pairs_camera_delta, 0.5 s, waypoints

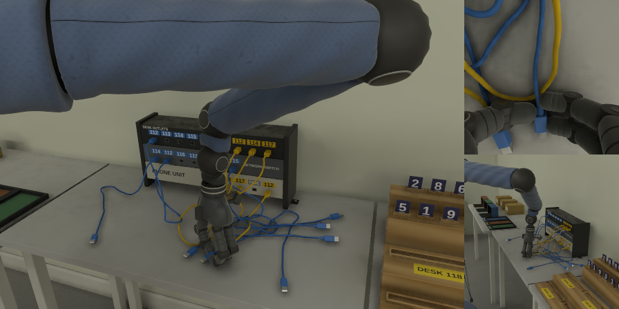R -45 260 981, 0 94 33, 58 27 -77, 6, tips 0 -18 157, 15 6 158, -15 15 160. Base. Camera 624, -4 -92 -39

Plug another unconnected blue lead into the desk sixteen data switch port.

position x=-1 y=-12 z=-5 rotation rx=-0.1 ry=-0.1 rz=+0.1 grip=-6 thumb thumb_x=+0 thumb_y=+20 thumb_z=-12 index index_x=+0 index_y=-16 index_z=-10 middle middle_x=+0 middle_y=-18 middle_z=-10 | base forward=+0 left=+0 turn_left=+0.0
